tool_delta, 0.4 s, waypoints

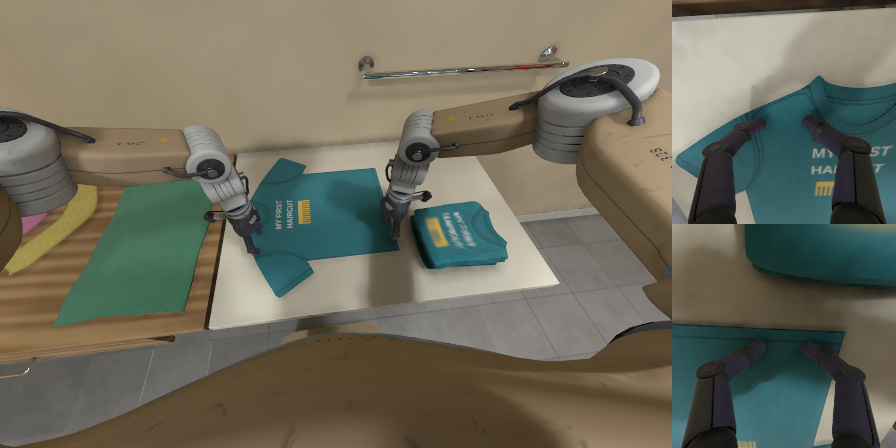R 153 563 348, 0 100 0, 13 0 -99, 42, tips 0 -30 146, 0 29 146. L -223 563 303, 0 100 0, -12 0 99, 42, tips 0 30 146, 0 -29 147. Base. Head -7 57. Camera 1380, 0 84 54, 100 0 0

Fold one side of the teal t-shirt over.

R500499502500500500501t500500500i500501500 L500501503500500500500t500499500i500500500
